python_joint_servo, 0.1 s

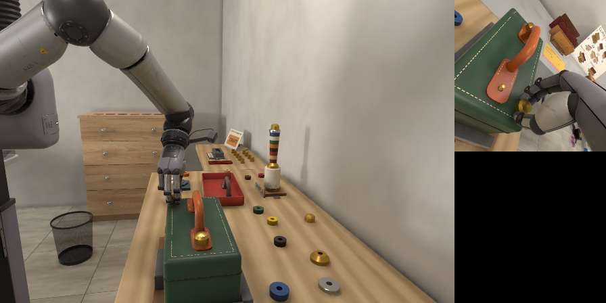R joints 122 29 39 106 101 88 -15, 439 -190 935, -1 1 -100, -24 -97 0, 16, tips 13 25 104, 21 53 105, 6 54 105, -8 34 53. Torso joints 793. Base. Camera 451 -782 1168, 17 96 -21, 99 -17 2
arm.servo_j([2.124, 0.507, 0.687, 1.852, 1.767, 1.539, -0.269])
arm.gripper.move(0.016)
arm.move_thumb(0.013, 0.025, 0.104)
arm.move_index(0.021, 0.053, 0.105)
arm.move_middle(0.006, 0.054, 0.105)
arm.move_ring(-0.008, 0.034, 0.053)
torso.move(0.793)
base.move(0.000, 0.000, 0.000)

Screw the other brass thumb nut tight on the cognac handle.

arm.servo_j([2.146, 0.513, 0.693, 1.851, 1.779, 1.556, -0.285])
arm.gripper.move(0.001)
arm.move_thumb(0.015, 0.044, 0.097)
arm.move_index(0.018, 0.042, 0.102)
arm.move_middle(0.004, 0.044, 0.101)
arm.move_ring(-0.008, 0.034, 0.051)
